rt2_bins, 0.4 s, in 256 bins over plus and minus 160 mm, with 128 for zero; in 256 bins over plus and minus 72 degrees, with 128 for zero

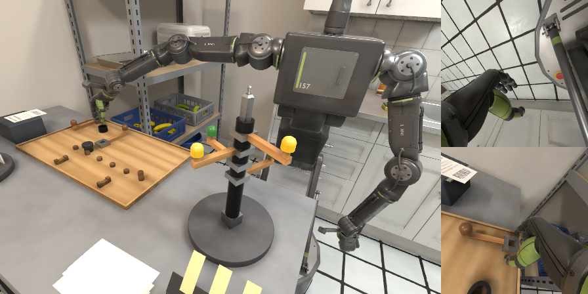R 199 -893 878, 20 -11 -97, -37 -93 3, 35, tips 15 12 124, 15 82 125, 6 44 74, -10 40 66, -22 39 60. L 43 282 462, -87 5 -50, -47 -40 79, 50, tips 15 -14 125, 21 -79 126, 4 -80 125, -12 -80 122, -28 -82 109. Base. Camera 910 -71 1327, -82 -26 -51, -34 94 7

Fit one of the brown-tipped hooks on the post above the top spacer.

0 128 128 124 128 128 128 189 128 134 128 128 121 128 128 128 128 128 128 128 128 128 128 128 128 128 128 128 128 123 128 128 128 128 128 128 128 128 128 128 128 128 128 128 128 128 128 128
